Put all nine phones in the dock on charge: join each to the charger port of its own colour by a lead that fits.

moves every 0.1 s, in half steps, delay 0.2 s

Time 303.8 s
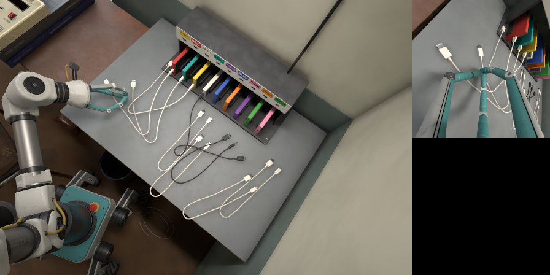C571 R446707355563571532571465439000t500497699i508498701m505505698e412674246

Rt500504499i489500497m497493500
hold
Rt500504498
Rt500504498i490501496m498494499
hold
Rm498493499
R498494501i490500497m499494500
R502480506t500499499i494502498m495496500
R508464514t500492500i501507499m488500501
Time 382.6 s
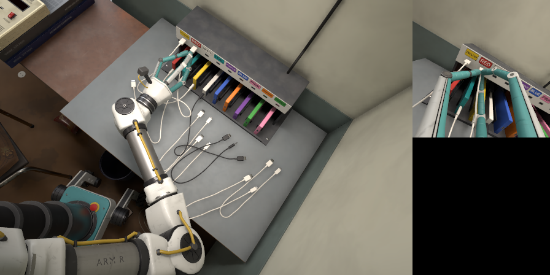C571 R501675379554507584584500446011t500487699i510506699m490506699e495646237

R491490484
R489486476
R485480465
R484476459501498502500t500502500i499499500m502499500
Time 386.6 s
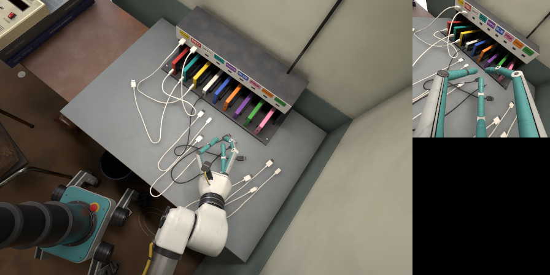C571 R528683307526550583595504468020t500483700i514508699m486508700e452646175

R512528484478546488500
R511528488477546492500
R510528493478546496500
R509526495479548500500e432560624
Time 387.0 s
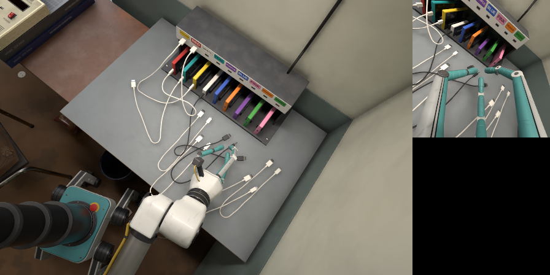C571 R532687303546555570586492450020t500483700i514508699m486508700e437659186

R508526498480548504500
R506526500481548506500
R505526503482548509500
R504524505484546511500
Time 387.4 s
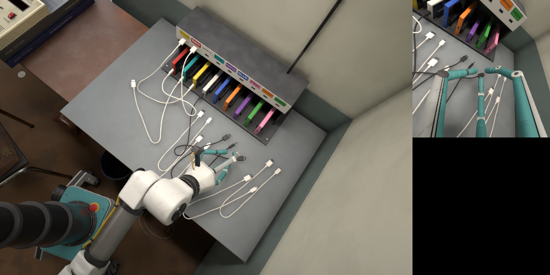C571 R535693301563562547569484429020t500483700i514508699m486508700e423671210

R502516506488534508500
hold
hold
hold
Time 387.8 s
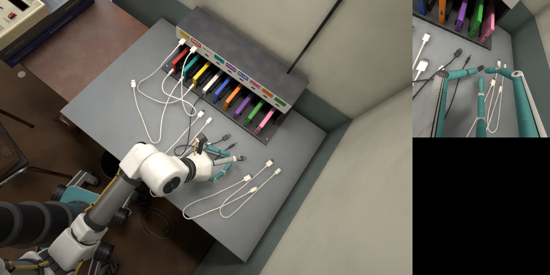C571 R536697300567568528553482417020t500483700i514508699m486508700e420674225

hold
hold
hold
R509500502500502500500t500501500i499499500m502499500
R520504505500506500500t500505498i494496498m507496497
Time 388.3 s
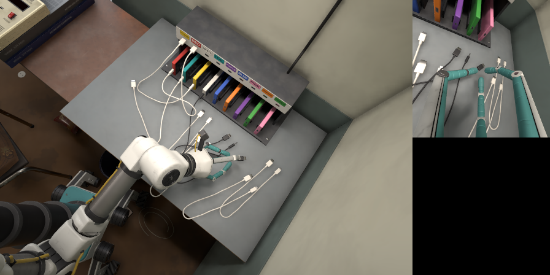C571 R536698300568569524550481416020t500483700i514508699m486508700e420674228

R534510509500508500500t500502500i498499500m502499500
R541518511500512500500t500502499i498499499m503499499e532504532
R541526513502512499500t500505499i494497498m506497498
R536534510502512499500t500500501i499500500m501500500
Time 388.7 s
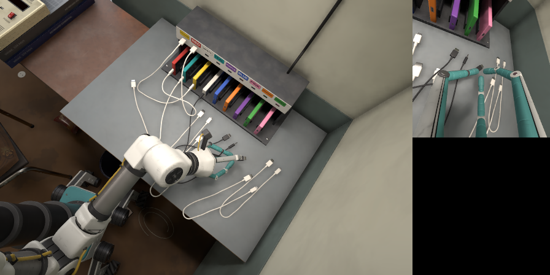C571 R540699301568569522548481414012t500486699i511506699m490506699e423675231

R525534507502510499500t500502500i496498499m504498499
R512530505500508500500t500497501i504502502m495503502
R502524501
R500518500500504500500
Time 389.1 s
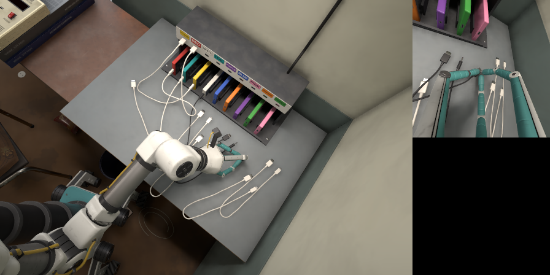C571 R546705302570569519542481411005t500489699i507505698m493504698e425675236

R498510499
hold
Rt500499501
hold
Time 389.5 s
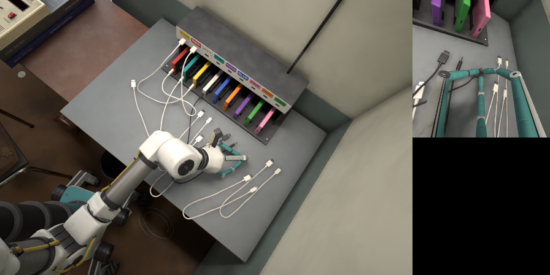C571 R547707302570569517540481410012t500488699i511506699m489507699e424675237

Rt500498501
hold
Rt500494501i503502500m497501500
R498504499496500501500
R498504501494500500500t500493501i502501500m498501500
R498504507492500500500
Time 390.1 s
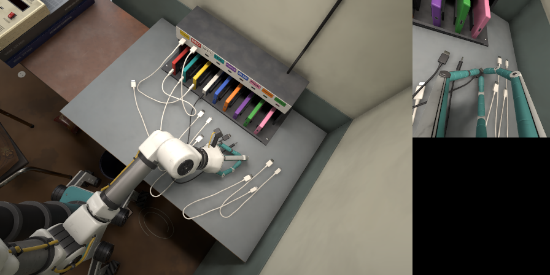C571 R547707302570569517540481410015t500487699i513507699m487507699e424675237

R496504507489500499500t500495502
R497502509486500496500
R496502507483500492500t500500501
R495502506482500489500t500503499
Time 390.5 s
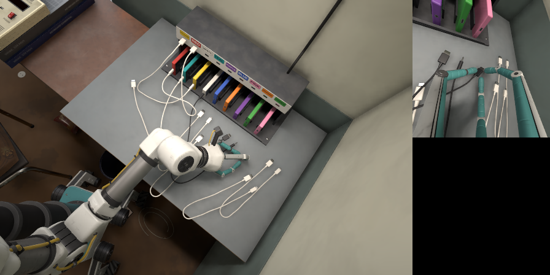C571 R547708303570570514540477411021t500480700i514508699m486508699e425675239

R493502506481502485500e499500502
R492506507486502479500t500502499
R488508508489500476500t500502499
R489508505494500481500t500501500
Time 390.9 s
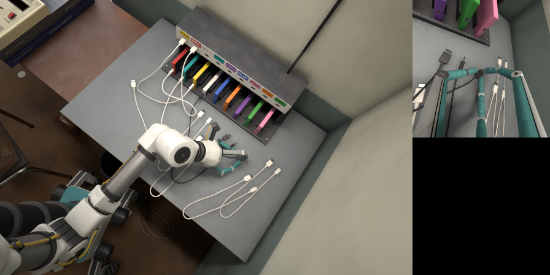C571 R546708304575566507538466414019t500483700i514508699m486508699e425675240

hold
R494502502
Ri498499500m499498500
Ri496498500m499498500
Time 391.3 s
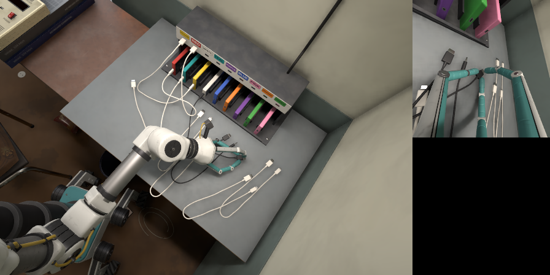C571 R546708305581559505534460415018t500486699i514508699m487510699e423675239

hold
Ri496498500
Ri496498500
Ri496498500
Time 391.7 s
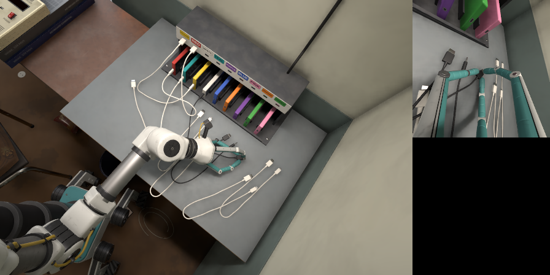C571 R546708305581559505534460415015t500487699i511506699m487510699e423675239

Ri496497500
Ri496497500
Rt500499501i500499500
Rt500503499i496498498m505495498
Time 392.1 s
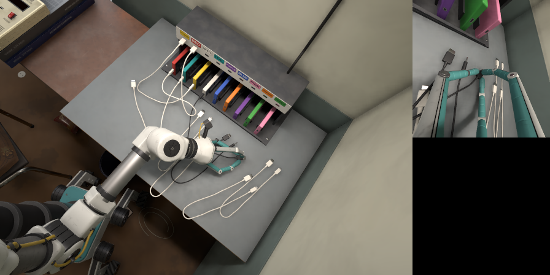C571 R546708305581559505534460415011t500487699i505503699m487510699e423675239

Rt500507498i491495496m510492496
hold
Rm509492496
R498496499t500506498i495497498
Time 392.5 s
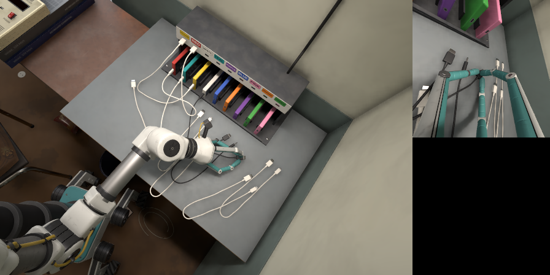C571 R546709305581559505534460415006t500488698i501501698m488510699e422675239

hold
R498494499
Rt500504499i498499499m505493498
hold
